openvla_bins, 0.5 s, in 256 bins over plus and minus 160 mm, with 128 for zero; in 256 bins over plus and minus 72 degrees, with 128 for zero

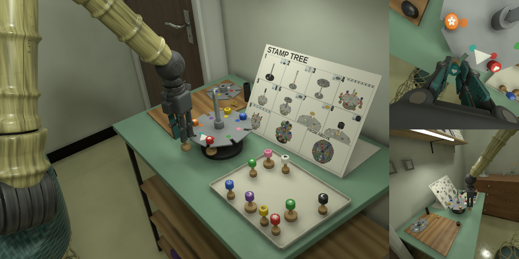R -37 10 1235, 15 83 53, 73 27 -63, 20. Base. Camera 779, -15 -83 -54

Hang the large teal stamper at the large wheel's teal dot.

133 127 129 128 128 128 1 128 128 128
